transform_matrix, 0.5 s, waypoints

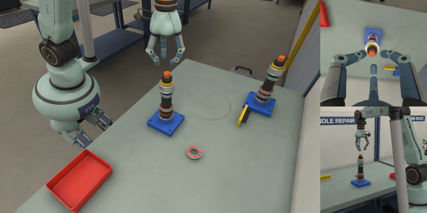R 461 27 300, -1 0 -100, 45 89 0, 38, tips 0 -28 147, 23 14 147, -23 14 147. Base. Camera 708 -458 597, -35 64 -68, 88 48 0
matrix: -0.893 0.450 -0.010 0.461 0.450 0.893 0.003 0.027 0.010 -0.002 -1.000 0.300; gripper: 0.038; thumb: 0.000 -0.028 0.147; index: 0.023 0.014 0.147; middle: -0.023 0.014 0.147
base: 0.000 0.000 0.000

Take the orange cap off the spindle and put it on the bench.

matrix: -0.889 0.458 -0.002 0.475 0.458 0.889 0.000 0.023 0.002 0.000 -1.000 0.261; gripper: 0.036; thumb: 0.000 -0.026 0.147; index: 0.023 0.013 0.146; middle: -0.023 0.013 0.146
